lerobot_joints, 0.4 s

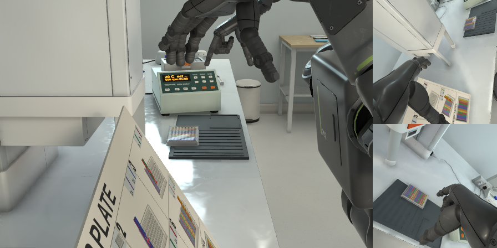R joints 55 132 -12 135 122 -62 28, 293 -340 1071, 0 0 -100, 100 0 0, 72, tips 15 -12 123, 15 105 124, 6 43 74, -10 40 66, -21 39 60. L joints 132 71 -62 111 122 -100 11, 325 272 1166, 1 -1 -100, -70 72 -1, 96, tips 15 30 113, 21 -123 112, 4 -123 114, -12 -124 110, -29 -120 89. Torso joints 186. Base. Camera 347 844 1280, 5 -95 -31, -100 -5 -1
{"right_j1.pos": 55.2, "right_j2.pos": 132.5, "right_j3.pos": -12.2, "right_j4.pos": 134.7, "right_j5.pos": 122.5, "right_j6.pos": -62.0, "right_j7.pos": 28.3, "right_grip.pos": 75, "right_thumb_x.pos": 15.1, "right_thumb_y.pos": -12.3, "right_thumb_z.pos": 123.0, "right_index_x.pos": 15.1, "right_index_y.pos": 105.4, "right_index_z.pos": 123.7, "right_middle_x.pos": 6.2, "right_middle_y.pos": 43.3, "right_middle_z.pos": 74.2, "right_ring_x.pos": -9.9, "right_ring_y.pos": 39.8, "right_ring_z.pos": 66.4, "right_little_x.pos": -21.4, "right_little_y.pos": 38.9, "right_little_z.pos": 59.6, "left_j1.pos": 131.6, "left_j2.pos": 71.0, "left_j3.pos": -62.5, "left_j4.pos": 110.8, "left_j5.pos": 122.4, "left_j6.pos": -99.7, "left_j7.pos": 10.9, "left_grip.pos": 100, "left_thumb_x.pos": 14.6, "left_thumb_y.pos": 29.8, "left_thumb_z.pos": 112.6, "left_index_x.pos": 21.3, "left_index_y.pos": -123.1, "left_index_z.pos": 112.4, "left_middle_x.pos": 4.5, "left_middle_y.pos": -123.2, "left_middle_z.pos": 114.3, "left_ring_x.pos": -12.4, "left_ring_y.pos": -123.9, "left_ring_z.pos": 110.0, "left_little_x.pos": -29.1, "left_little_y.pos": -120.1, "left_little_z.pos": 89.2, "t1.pos": 185.7, "forward.pos": 0.0, "left.pos": 0.0, "turn_left.pos": 0.0}

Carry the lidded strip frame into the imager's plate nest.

{"right_j1.pos": 55.1, "right_j2.pos": 132.5, "right_j3.pos": -12.1, "right_j4.pos": 134.8, "right_j5.pos": 122.5, "right_j6.pos": -62.0, "right_j7.pos": 28.3, "right_grip.pos": 75, "right_thumb_x.pos": 14.9, "right_thumb_y.pos": -12.0, "right_thumb_z.pos": 123.1, "right_index_x.pos": 15.5, "right_index_y.pos": 105.7, "right_index_z.pos": 124.2, "right_middle_x.pos": 6.1, "right_middle_y.pos": 43.5, "right_middle_z.pos": 74.5, "right_ring_x.pos": -9.9, "right_ring_y.pos": 39.9, "right_ring_z.pos": 66.2, "right_little_x.pos": -21.0, "right_little_y.pos": 38.8, "right_little_z.pos": 59.5, "left_j1.pos": 131.6, "left_j2.pos": 71.1, "left_j3.pos": -62.5, "left_j4.pos": 110.7, "left_j5.pos": 122.4, "left_j6.pos": -99.7, "left_j7.pos": 10.9, "left_grip.pos": 100, "left_thumb_x.pos": 14.6, "left_thumb_y.pos": 30.2, "left_thumb_z.pos": 112.0, "left_index_x.pos": 21.2, "left_index_y.pos": -124.0, "left_index_z.pos": 112.6, "left_middle_x.pos": 4.5, "left_middle_y.pos": -123.3, "left_middle_z.pos": 114.2, "left_ring_x.pos": -12.3, "left_ring_y.pos": -123.5, "left_ring_z.pos": 110.3, "left_little_x.pos": -28.5, "left_little_y.pos": -120.7, "left_little_z.pos": 89.0, "t1.pos": 185.7, "forward.pos": -0.1, "left.pos": -0.1, "turn_left.pos": 0.0}
